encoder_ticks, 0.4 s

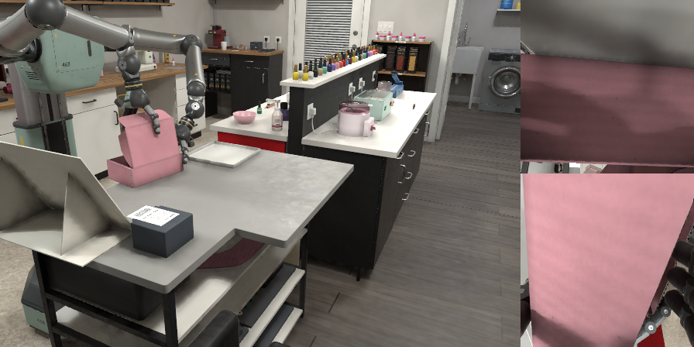R joints 111 18 -111 115 -70 3 4, 474 -47 172, 16 0 -99, -99 -3 -16, 99, tips 0 -59 145, 23 57 147, 0 57 147, -23 57 147. L joints 86 40 -121 97 -23 24 -40, 489 50 38, -12 -70 -70, 98 -18 1, 126, tips 0 94 131, 23 -79 143, 0 -95 133, -23 -97 133. Torso joints 745. Base. Camera 1508 -1204 588, -41 84 -36, 90 44 1
3311,2254,789,3360,1255,2081,2093,99,0,-59,145,23,57,147,0,57,147,-23,57,147,3029,2504,666,3149,1791,2323,1595,126,0,94,131,23,-79,143,0,-95,133,-23,-97,133,745,0,0,2048

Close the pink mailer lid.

3309,2245,784,3327,1266,2089,2022,99,0,-59,144,23,58,147,0,58,147,-23,57,147,3018,2518,678,3163,1801,2288,1625,126,0,89,135,23,-73,146,0,-91,136,-23,-92,135,745,0,0,2048
